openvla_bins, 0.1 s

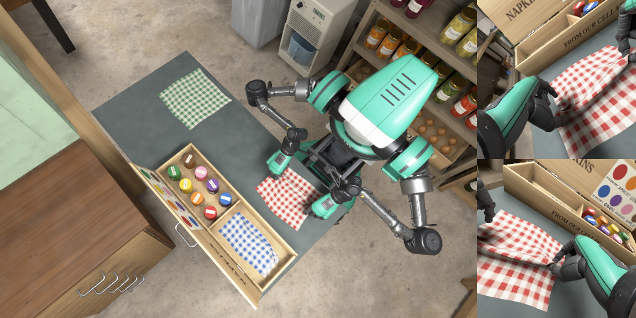R 167 73 1290, 6 47 88, -72 63 -29, 0, tips 16 39 124, 16 55 124, 7 44 67, -10 42 59, -21 41 53. L 298 198 1256, -13 27 95, 76 -59 27, 29, tips 15 -16 124, 15 -77 125, 6 -43 72, -10 -40 63, -22 -40 57. Base. Camera 1264, 5 -37 -93

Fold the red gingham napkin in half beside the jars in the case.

128 127 126 128 128 128 0 128 128 128 128 128 128 128 128 128 128 128 128 128 128 128 128 128 127 128 128 128 78 128 128 128 128 128 128 128 128 128 128 128 129 128 128 128 128 128 128
